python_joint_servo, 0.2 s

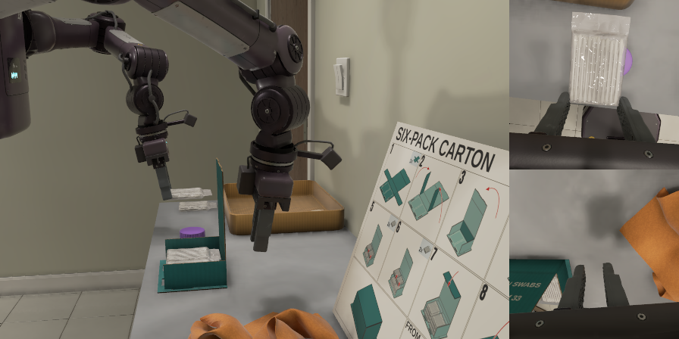R joints 104 39 -122 87 -65 24 -40, 510 -205 109, -13 17 -98, -4 -99 -17, 21. L joints 98 58 -114 130 -70 -17 -22, 380 206 100, 18 -1 -98, -3 -100 0, 56. Torso joints 745. Base. Camera 359 -986 373, 18 97 -19, 98 -19 -2
right.servo_j([1.808, 0.675, -2.127, 1.517, -1.127, 0.414, -0.693])
right.gripper.move(0.021)
left.servo_j([1.706, 1.010, -1.986, 2.269, -1.223, -0.305, -0.391])
left.gripper.move(0.056)
torso.move(0.745)
base.move(0.000, 0.000, 0.000)

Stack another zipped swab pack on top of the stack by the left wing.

right.servo_j([1.809, 0.677, -2.126, 1.519, -1.128, 0.415, -0.694])
left.servo_j([1.703, 0.807, -1.968, 2.272, -1.244, -0.301, -0.180])
left.gripper.move(0.051)
